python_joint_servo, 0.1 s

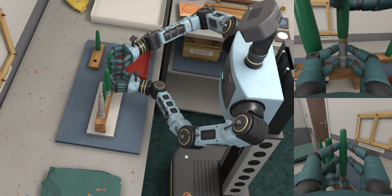R joints 23 58 -39 111 6 1 141, 582 -154 247, 78 62 0, 62 -78 1, 10, tips 19 -12 130, 19 14 131, -19 15 131, -19 -15 130. L joints 35 -10 -73 61 115 55 8, 581 -150 135, 98 -20 1, -20 -98 -2, 12, tips 18 14 130, 19 -15 131, -19 -14 130, -19 14 131. Torso joints 679. Base. Camera 468 910 1469, -3 -59 -81, -100 -4 7
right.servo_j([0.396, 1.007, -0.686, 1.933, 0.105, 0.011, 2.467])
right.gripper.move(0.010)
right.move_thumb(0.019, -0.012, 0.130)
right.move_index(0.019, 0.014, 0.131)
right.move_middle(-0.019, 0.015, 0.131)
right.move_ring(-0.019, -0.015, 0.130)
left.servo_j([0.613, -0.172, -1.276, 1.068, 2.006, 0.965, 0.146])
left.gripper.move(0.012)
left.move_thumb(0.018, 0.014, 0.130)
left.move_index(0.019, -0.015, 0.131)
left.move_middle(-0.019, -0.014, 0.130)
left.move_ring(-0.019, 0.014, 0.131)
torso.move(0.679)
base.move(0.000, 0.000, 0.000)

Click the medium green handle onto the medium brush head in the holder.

right.servo_j([0.354, 0.974, -0.669, 1.900, 0.088, 0.040, 2.440])
right.gripper.move(0.000)
right.move_thumb(0.019, 0.002, 0.124)
right.move_index(0.019, -0.013, 0.116)
right.move_middle(-0.019, -0.013, 0.115)
right.move_ring(-0.019, 0.011, 0.117)
left.servo_j([0.612, -0.171, -1.276, 1.069, 2.006, 0.965, 0.145])
left.gripper.move(0.000)
left.move_thumb(0.018, -0.017, 0.112)
left.move_index(0.019, 0.032, 0.087)
left.move_middle(-0.019, 0.032, 0.090)
left.move_ring(-0.019, -0.032, 0.091)
